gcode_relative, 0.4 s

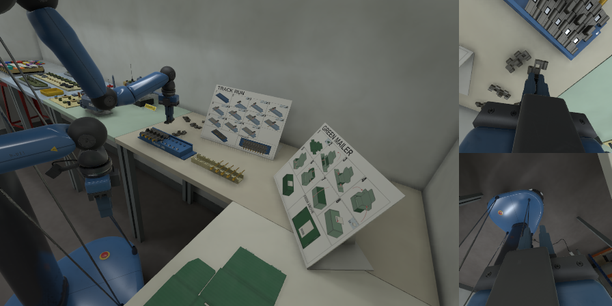R 183 -219 88, 0 0 -100, 0 -100 0, 18. L 495 395 94, 1 1 -100, -83 55 0, 7. Base. Camera 248 -754 547, 42 76 -49, 90 -44 9

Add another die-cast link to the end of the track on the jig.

T2 G91 G1 X-27.2 Y-80.6 Z0.9 A0.1 B-0.1 C-14.1 S0.3
